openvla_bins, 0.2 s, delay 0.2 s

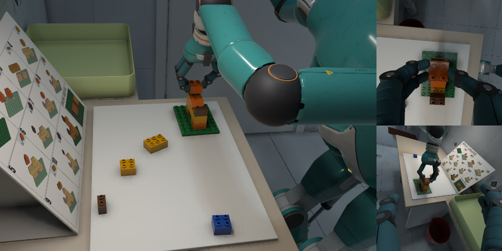R 96 -411 1080, -38 79 -49, -86 -49 -13, 126, tips 0 -75 146, 12 74 147, -12 74 147. L 19 -105 986, -14 60 79, 97 -6 22, 26, tips 0 21 145, 12 -22 147, -12 -22 147. Base. Camera 586, 6 -81 -58

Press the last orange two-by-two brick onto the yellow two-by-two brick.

128 128 128 128 128 128 255 128 128 128 128 128 128 128 128 128 128 130 130 129 127 129 23 128 128 128 128 128 128 128 128 128 128 128 128
